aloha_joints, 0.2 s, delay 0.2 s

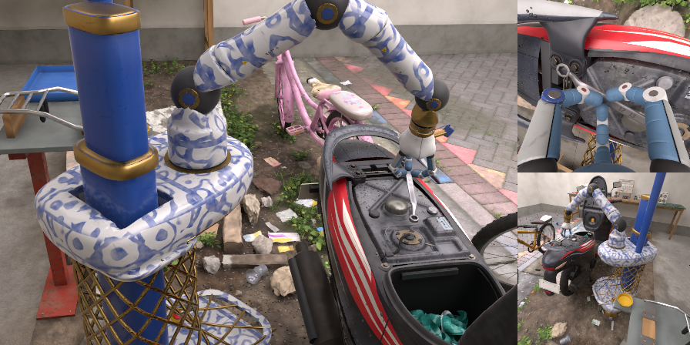R joints 61 47 14 87 9 46 89, 448 -371 69, 23 16 -96, -80 -53 -28, 9, tips 0 -10 129, 13 5 133, -13 5 132. Torso joints 481. Base. Camera -696 -799 705, 68 55 -49, 64 -77 3
[1.062, 0.823, 0.247, 1.525, 0.150, 0.796, 1.554, 0.06, 0.000, -0.010, 0.129, 0.013, 0.005, 0.133, -0.013, 0.005, 0.132, 0.481, 0.000, 0.000, 0.000]

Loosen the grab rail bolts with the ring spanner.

[0.985, 0.788, 0.190, 1.511, 0.101, 0.835, 1.633, 0.00, 0.000, -0.012, 0.131, 0.007, 0.004, 0.129, -0.007, 0.004, 0.130, 0.481, 0.000, 0.000, 0.000]
